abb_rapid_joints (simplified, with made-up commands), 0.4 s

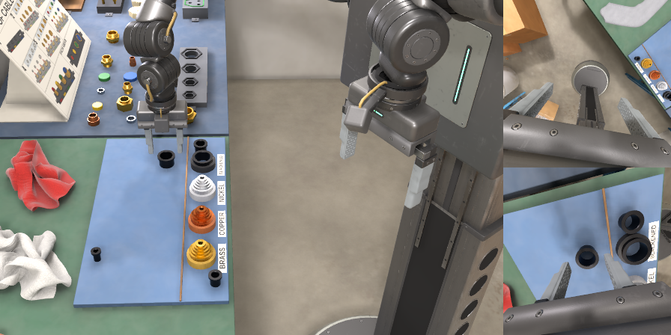R joints 78 77 -120 107 -50 -14 -120, 328 -522 64, 0 0 -100, -83 55 0, 57. L joints 133 24 -96 131 -70 36 -158, 363 136 465, 0 0 -100, 0 -100 0, 110. Torso joints 903. Camera 895 547 1020, -47 -60 -65, -80 60 2
T_ROB_R: MoveAbsJ [77.7,76.6,-119.8,107.0,-50.1,-14.0,-120.4], v10, fine, tool0;
T_ROB_R: g_MoveTo 56.9;
T_ROB_L: MoveAbsJ [132.8,23.5,-96.4,131.3,-70.3,36.3,-157.8], v10, fine, tool0;
T_ROB_L: g_MoveTo 110.0;
Set_torso [903.3];

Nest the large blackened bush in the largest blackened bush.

T_ROB_R: MoveAbsJ [75.3,75.2,-120.2,105.0,-47.2,-14.1,-121.2], v40, fine, tool0;
